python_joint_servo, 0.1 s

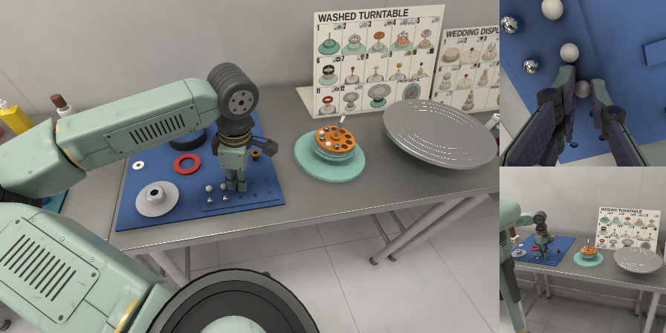R joints -60 98 76 133 74 95 35, 564 -42 33, 0 0 -100, 95 -32 0, 14. Torso joints 561. Base. Head -10 50. Camera 232 -13 486, 63 -11 -77, -17 -99 0
arm.servo_j([-1.054, 1.715, 1.321, 2.313, 1.300, 1.654, 0.608])
arm.gripper.move(0.014)
torso.move(0.561)
base.move(0.000, 0.000, 0.000)
head.move(-0.173, 0.874)

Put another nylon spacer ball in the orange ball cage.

arm.servo_j([-1.042, 1.746, 1.266, 2.287, 1.242, 1.681, 0.603])
arm.gripper.move(0.010)
head.move(-0.172, 0.872)
